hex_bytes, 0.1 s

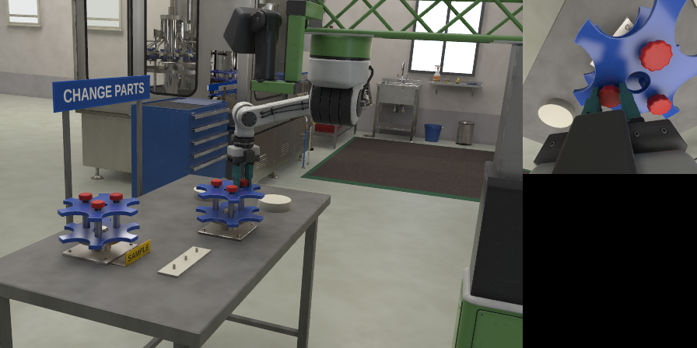R -39 448 1676, 1 100 0, -85 1 -53, 33. Base. Camera 604, 1 24 97, 100 -5 0

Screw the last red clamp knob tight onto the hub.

8008008007FF804A91FDF800800800
